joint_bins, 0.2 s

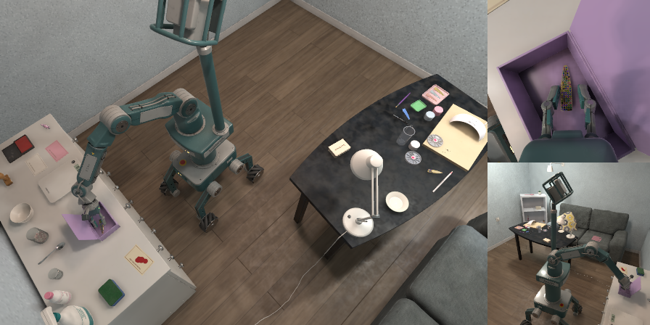R joints 2 54 79 -126 -40 -102, 690 78 817, 33 51 -80, 86 -52 2, 28. Base. Camera 516 921 2202, -32 -35 -88, -66 75 -5

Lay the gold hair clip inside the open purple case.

128 128 128 128 128 128 101 128 128 128
